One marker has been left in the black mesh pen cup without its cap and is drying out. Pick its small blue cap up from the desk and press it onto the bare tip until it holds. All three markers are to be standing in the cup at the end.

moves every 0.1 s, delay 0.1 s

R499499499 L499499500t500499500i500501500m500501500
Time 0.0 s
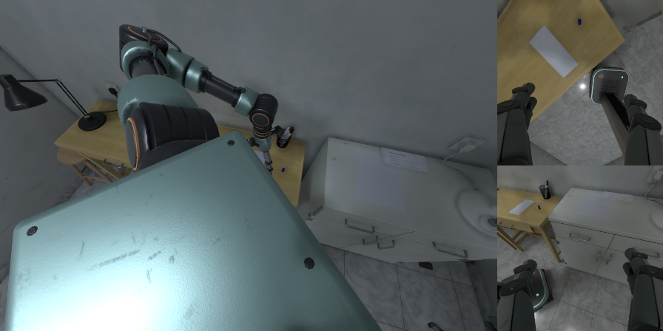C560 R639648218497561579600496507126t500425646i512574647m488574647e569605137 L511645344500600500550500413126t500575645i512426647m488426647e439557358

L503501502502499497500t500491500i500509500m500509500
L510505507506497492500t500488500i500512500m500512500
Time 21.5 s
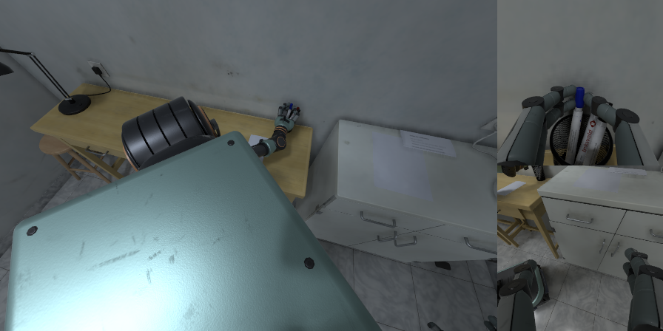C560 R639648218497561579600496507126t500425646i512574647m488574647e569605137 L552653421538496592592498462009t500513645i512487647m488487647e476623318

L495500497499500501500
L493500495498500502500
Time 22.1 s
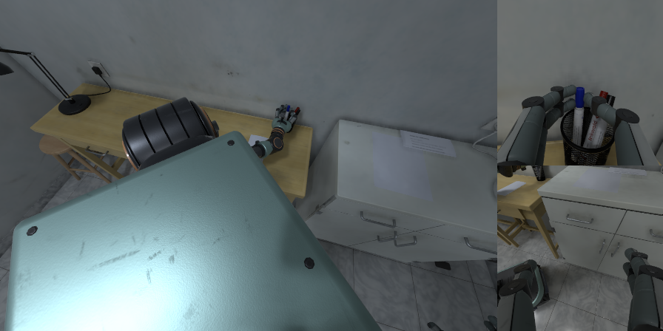C560 R639648218497561579600496507126t500425646i512574647m488574647e569605137 L549653418538499593593501462009t500513645i512487647m488487647e470623317

hold
hold
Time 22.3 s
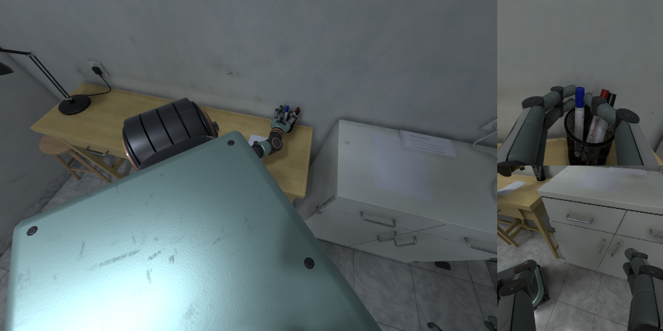C560 R639648218497561579600496507126t500425646i512574647m488574647e569605137 L547653418538500593593502462009t500513645i512487647m488487647e468623316

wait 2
L499500499t500487495i500511496m500512495
L500501498t500480491i500516493m500517493
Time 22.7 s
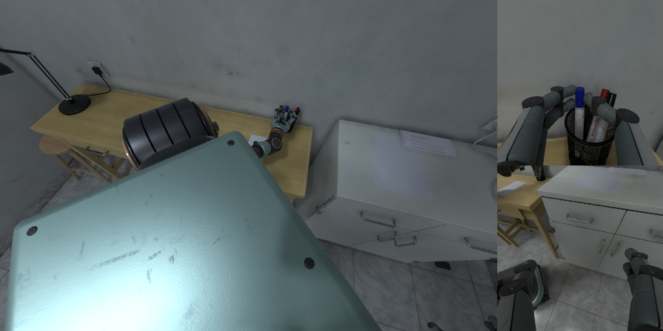C560 R639648218497561579600496507126t500425646i512574647m488574647e569605137 L547653417538500593593502462009t500513645i512487647m488487647e468623316

L500502499t500480490m500517492
L499502500t500480490i500516493
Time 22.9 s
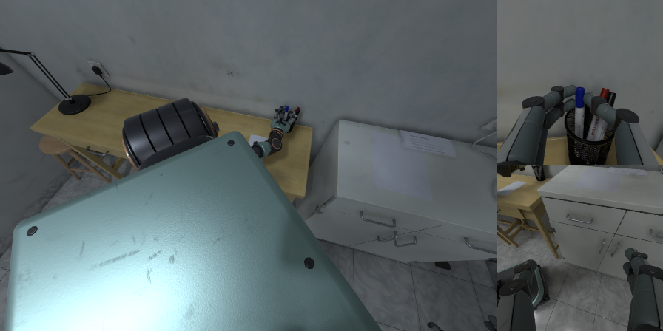C560 R639648218497561579600496507126t500425646i512574647m488574647e569605137 L547654417538500593593502462008t500513645i512487646m488488646e469623316

L499503500
L499504500
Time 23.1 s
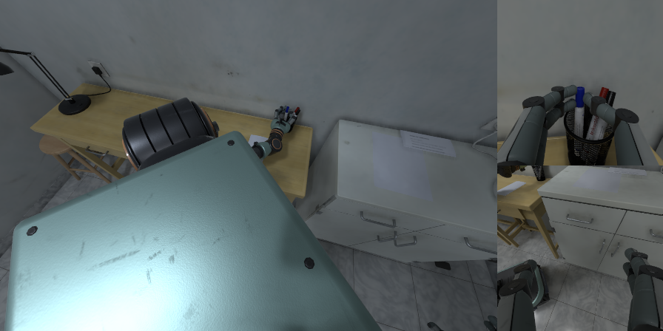C560 R639648218497561579600496507126t500425646i512574647m488574647e569605137 L548654417538500593593501462007t500512645i512488646m488488646e469623316

L499504500499500501500
L498505500
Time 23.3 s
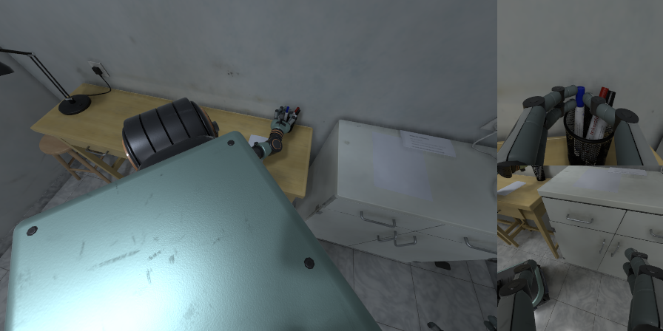C560 R639648218497561579600496507126t500425646i512574647m488574647e569605137 L548654418538499593593502462006t500512645i512489646m488488646e470623317

L498505500
hold
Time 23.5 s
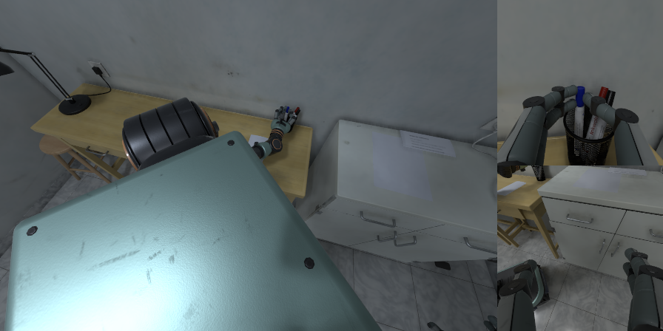C560 R639649218497561580600496507126t500425646i512574647m488574647e569605138 L548655418538499593593502462006t500512645i512489646m488488646e470623317

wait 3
L498502500t500490496i500507497m500508497
L498499500t500501500i500501500m500501500
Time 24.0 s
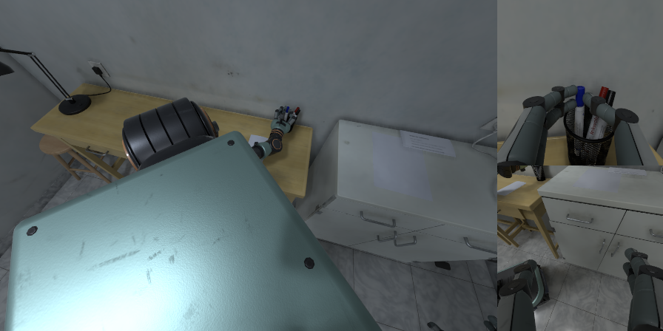C560 R639649218497561579600496507126t500425646i512574647m488574647e569605138 L548654418538499593593502462006t500512645i512489646m488488646e470623317

L498499500t500501500i500499500m500499500
L499499500t500502500i500497500m500497500
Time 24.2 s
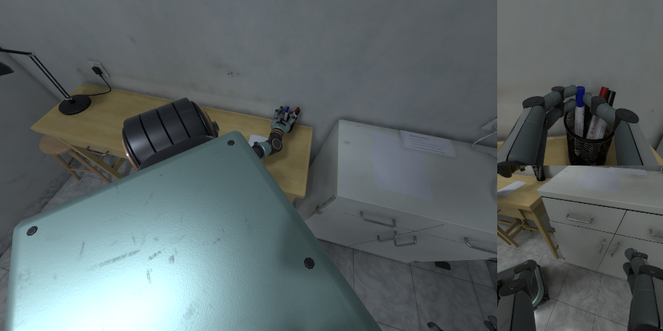C560 R639648218497561579600496507126t500425646i512574647m488574647e569605137 L548654417538500593593502462008t500513646i512488646m488488646e469623316

L499498501t500503500i500496500m500496500
L499497501i500496500m500496500
